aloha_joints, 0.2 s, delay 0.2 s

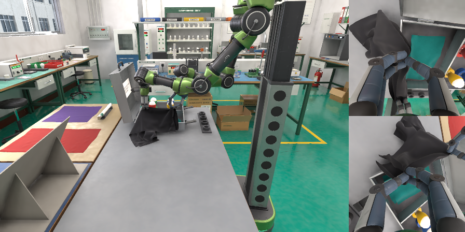R joints -31 9 102 22 -112 38, 496 71 167, 48 24 -84, 88 -15 46, 0, tips 0 -4 141, 12 7 144, -12 7 144. L joints -5 31 70 41 -89 108, 666 96 168, 1 -5 -100, 17 -98 5, 0, tips 0 4 141, 12 -9 145, -12 -7 144. Torso joints 718. Base. Camera 270 1317 634, 16 -91 -39, -99 -17 -1
[-0.080, 0.543, 1.225, 0.719, -1.545, 1.880, 0.00, 0.000, 0.004, 0.141, 0.012, -0.009, 0.145, -0.012, -0.007, 0.144, -0.549, 0.165, 1.786, 0.376, -1.946, 0.671, 0.00, 0.000, -0.004, 0.141, 0.012, 0.007, 0.144, -0.012, 0.007, 0.144, 0.718, 0.000, 0.000, 0.000]

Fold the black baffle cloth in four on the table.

[-0.167, 0.590, 0.971, 0.867, -1.308, 1.769, 0.00, 0.000, -0.013, 0.131, 0.012, 0.009, 0.136, -0.012, 0.008, 0.137, -0.465, 0.095, 1.752, 0.176, -1.940, 0.513, 0.00, 0.000, 0.014, 0.131, 0.012, -0.009, 0.136, -0.012, -0.009, 0.136, 0.718, 0.000, 0.000, 0.000]
